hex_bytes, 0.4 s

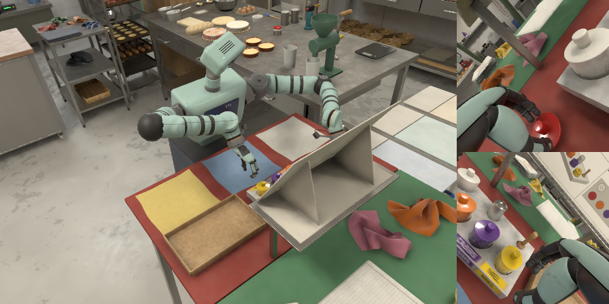R 17 870 966, 0 100 -1, 60 -1 -80, 34, tips 12 16 105, 20 63 105, 5 63 105. L 399 959 1069, 0 100 0, -45 0 90, 34, tips 13 -16 105, 20 -63 106, 6 -63 105. Base. Camera 1828, -4 62 78, 100 7 0

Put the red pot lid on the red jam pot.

80080080080080080094C8008008008008008008008008008067F38297F080280EB9F8087DB7FC8008227FB7FF8247F6800800800
